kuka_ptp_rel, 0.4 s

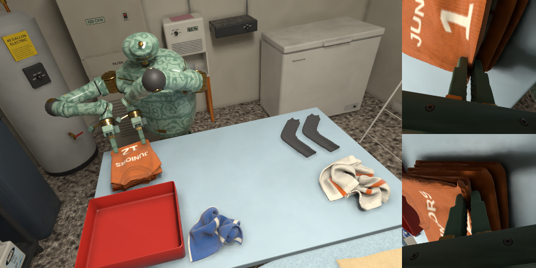R joints 100 46 -89 142 -154 89 129, 463 -90 865, 50 33 -80, -67 -45 -59, 7. L joints 136 -10 -110 124 125 -109 107, 385 19 864, 49 34 -80, -67 -44 -60, 7. Torso joints 178. Base. Camera 1208 621 1584, -75 -28 -60, -25 96 -12

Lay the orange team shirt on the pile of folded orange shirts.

R: PTP_REL {A1 0.39, A2 -0.17, A3 0.11, A4 0.05, A5 0.65, A6 0.63, A7 -0.04}
R: GRIP(20.8)
L: PTP_REL {A1 -0.47, A2 1.15, A3 0.64, A4 0.61, A5 -0.67, A6 0.39, A7 -0.65}
L: GRIP(20.6)
